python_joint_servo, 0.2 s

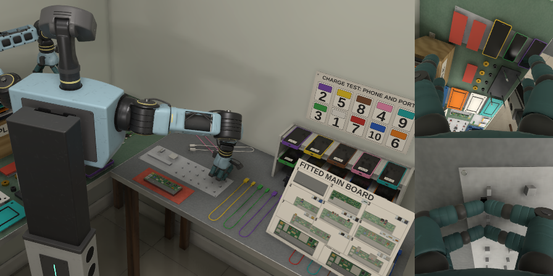R joints 74 68 -113 80 -85 49 31, 437 -432 852, 3 8 -100, -94 35 0, 0, tips 19 -7 109, 19 7 110, -19 6 109, -19 -6 109. L joints 116 73 -102 113 102 -99 130, 418 319 1177, 0 0 -100, 0 -100 0, 112, tips 19 66 131, 19 -66 131, -19 -66 131, -19 66 131. Torso joints 819. Base. Camera -1015 -670 1982, 83 18 -53, 25 -96 7
right.servo_j([1.292, 1.180, -1.973, 1.402, -1.480, 0.856, 0.540])
right.gripper.move(0.000)
right.move_thumb(0.019, -0.007, 0.109)
right.move_index(0.019, 0.007, 0.110)
right.move_middle(-0.019, 0.006, 0.109)
right.move_ring(-0.019, -0.006, 0.109)
left.servo_j([2.021, 1.278, -1.785, 1.972, 1.776, -1.720, 2.267])
left.gripper.move(0.112)
left.move_thumb(0.019, 0.066, 0.131)
left.move_index(0.019, -0.066, 0.131)
left.move_middle(-0.019, -0.066, 0.131)
left.move_ring(-0.019, 0.066, 0.131)
torso.move(0.819)
base.move(0.000, 0.000, 0.000)

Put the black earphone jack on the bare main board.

right.servo_j([1.324, 1.219, -1.970, 1.469, -1.513, 0.885, 0.579])
right.move_thumb(0.019, -0.003, 0.107)
right.move_index(0.019, 0.002, 0.106)
right.move_middle(-0.019, 0.002, 0.107)
right.move_ring(-0.019, -0.002, 0.107)
left.servo_j([2.021, 1.278, -1.785, 1.973, 1.776, -1.721, 2.267])
